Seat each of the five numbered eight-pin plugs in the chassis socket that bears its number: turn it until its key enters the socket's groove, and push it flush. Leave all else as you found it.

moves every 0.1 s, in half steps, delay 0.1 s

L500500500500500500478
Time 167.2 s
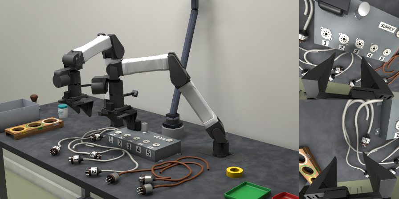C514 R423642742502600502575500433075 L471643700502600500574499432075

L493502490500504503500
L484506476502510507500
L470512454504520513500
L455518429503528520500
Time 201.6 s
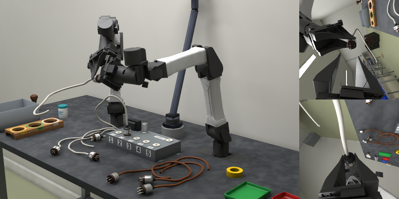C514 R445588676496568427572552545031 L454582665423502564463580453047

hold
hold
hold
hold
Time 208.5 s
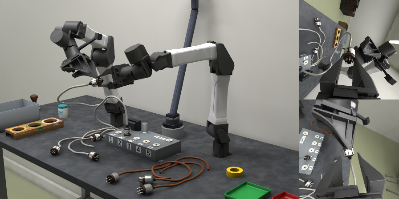C514 R444583678538567436464447423047 L446587673419527553480404519030

hold
hold
hold
R503502497500500500497
R506508494
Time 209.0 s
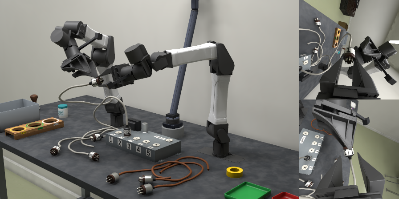C514 R444583678538567436464447423047 L447587673419527553480404519030

R508518486501498499500
R511526480501498496500
R512528479501498496500
R511528480503498497500
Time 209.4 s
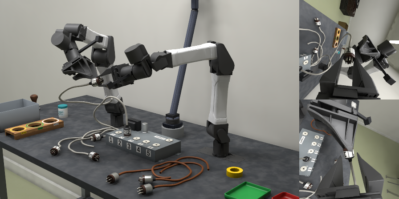C514 R445586675540566437464448423044 L447587673419527553480404519030

R510520484501498499500
R507514490501498499487
R504512493
R501506496500498497500 L501484504499502507500
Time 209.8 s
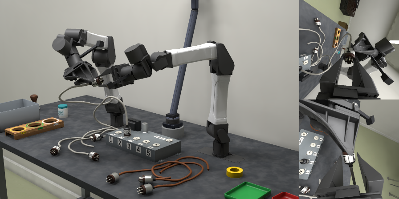C514 R447590672541566438464449422042 L447587673419527553480404519030

R501504499497496492500 L501486504502504510500
R504500499493490485500 L501490501505508515500
R506498500488484475500 L500490506509516525500
R507492501484478468500 L503486506510520535500
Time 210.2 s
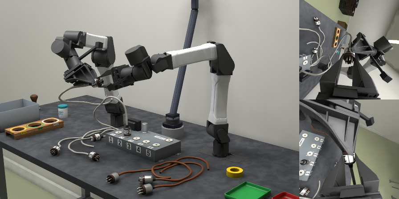C514 R447591672545564438464449422032 L447588672419524554482403516030

R509490503482476461500 L503486506511524538500
R506492503482476461500 L504490504509522537500
R506494503487480468500 L506490506506518528500
R506492503491486475490 L509490506502514521500
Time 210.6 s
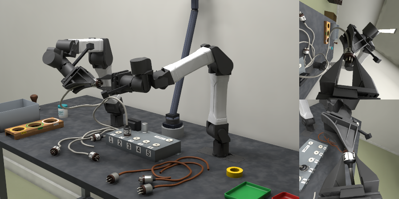C514 R447590672565545439464448423032 L446589672424502565504400507030

R506490503494492483490 L509486508499510516500
R504492504496494490490
hold
hold
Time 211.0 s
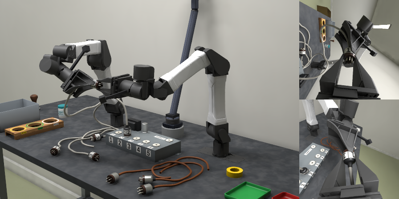C514 R447591672571539441463450422031 L446590672426495567509400503030

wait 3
L507482507493506510510
L507482507493506510508
hold
L504482504
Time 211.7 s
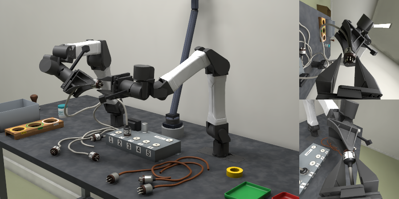C514 R447591672572538442463449422031 L447590672427495568510401504038

hold
R501494501
R499496501 L504488501
R492496503497498497500 L506488500
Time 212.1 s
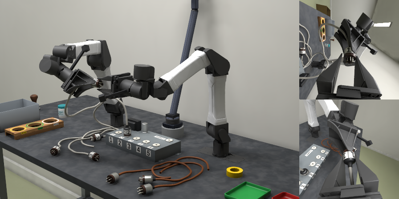C514 R447590672573537442463449422031 L447589672427495569511401504038

R487498504499500499500 L507492496499500504500
R479496510500502500500 L510498490
R479508519502500516500 L514500477501496499500
R491524527504496542500 L519504460504492493500
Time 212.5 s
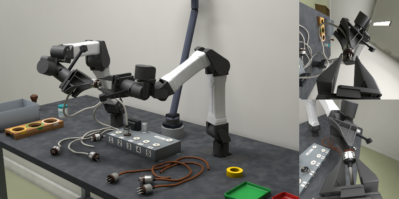C514 R444591674572538442463449422031 L448589671428494569512401504038

R508536532505492569500 L515500445507488487500
R516540535503490586500 L500492434510484484500
R518532536502486593500 L487482429511482483500
R508518541499486596500 L485476430512478481500
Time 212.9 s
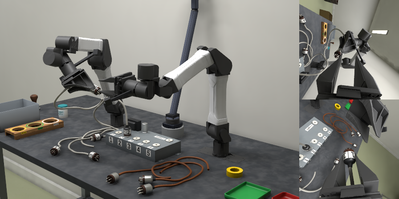C514 R446599680548570448496443418031 L449589659421498561503400500038

R489500545497488598500 L487478429512476481500
R475482554497490598500 L492482428512476479500
R479466568497490595500 L497486425512476479500
R490456588497492589500 L503486425512474479500
